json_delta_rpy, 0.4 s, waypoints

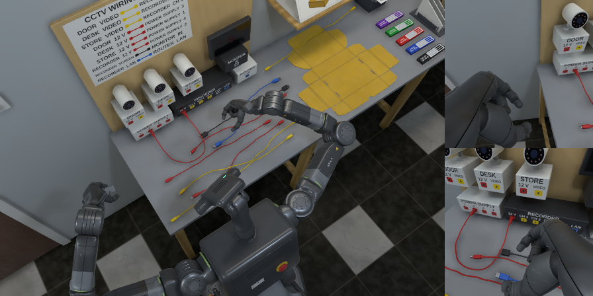R 516 -206 970, -2 58 -81, 100 0 -2, 35, tips 15 10 125, 15 77 126, 6 43 74, -10 40 66, -21 39 60. L 465 299 1055, 12 -46 -88, -97 -24 0, 14, tips 15 -26 124, 15 -68 126, 6 -44 74, -10 -40 66, -22 -39 59. Base. Camera -128 197 2246, 39 -22 -89, -55 -84 -3

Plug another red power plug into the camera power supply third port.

{"right": {"position": {"x": 38.9, "y": 67.2, "z": -66.4}, "rotation": {"roll": 6.0, "pitch": -0.3, "yaw": 10.4}, "grip": 0.19, "thumb": {"thumb_x": 0.0, "thumb_y": 12.3, "thumb_z": 0.0}, "index": {"index_x": 0.1, "index_y": -8.5, "index_z": 0.1}, "middle": {"middle_x": 0.0, "middle_y": 0.0, "middle_z": -0.1}, "ring": {"ring_x": -0.1, "ring_y": 0.1, "ring_z": 0.0}, "little": {"little_x": 0.2, "little_y": 0.0, "little_z": -0.2}}, "left": {"position": {"x": -0.1, "y": -0.1, "z": 0.0}, "grip": 0.14, "thumb": {"thumb_x": -0.5, "thumb_y": -0.6, "thumb_z": 0.4}, "index": {"index_x": 0.5, "index_y": -0.4, "index_z": -0.8}, "middle": {"middle_x": -0.1, "middle_y": -0.2, "middle_z": 0.1}, "ring": {"ring_x": 0.0, "ring_y": 0.0, "ring_z": 0.1}, "little": {"little_x": 0.3, "little_y": 0.0, "little_z": 0.1}}, "base": {"forward": -0.1, "left": -0.1, "turn_left": 0.0}}
